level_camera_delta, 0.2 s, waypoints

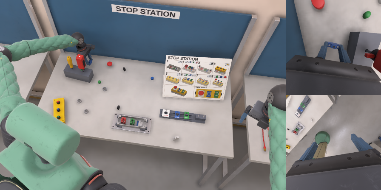R 440 874 425, 0 100 0, 80 0 -59, 110. L -365 1460 1237, 24 97 -10, -40 0 -92, 35. Base. Camera 1525, 1 84 54, 100 -2 0

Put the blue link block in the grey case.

R501501500 L587496454500552500490 B500500500
